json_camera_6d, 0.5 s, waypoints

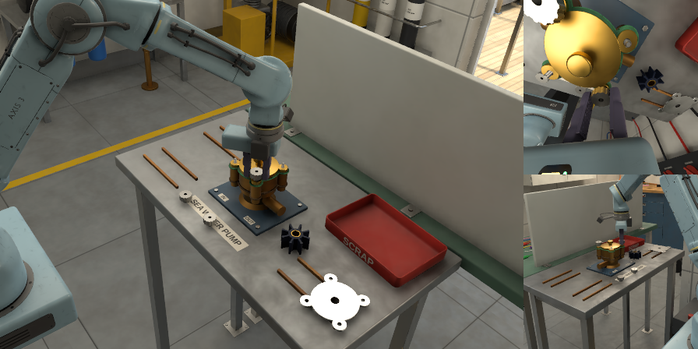R 2 -4 1003, -4 79 61, 97 18 -17, 25. Base. Camera 717, 4 -80 -60
{"arm": {"position": [0.002, -0.004, 1.003], "rotation": [0.243, -0.580, 0.777, 0.969, 0.178, -0.171], "gripper": 0.025}, "base": [0.000, 0.000, 0.000]}

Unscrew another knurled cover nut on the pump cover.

{"arm": {"position": [-0.003, -0.012, 1.013], "rotation": [-0.770, -0.409, 0.490, 0.637, -0.447, 0.628], "gripper": 0.015}, "base": [0.000, 0.000, 0.000]}
